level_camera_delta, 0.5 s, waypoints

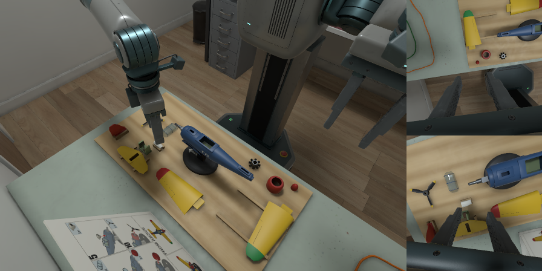R -122 511 412, 0 100 0, 40 0 -92, 54. L 269 322 268, 0 100 1, -74 0 67, 54. Base. Camera 1427, 2 79 62, 100 -2 0

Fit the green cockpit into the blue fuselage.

R451523512499452500500 L500500500 B500500500
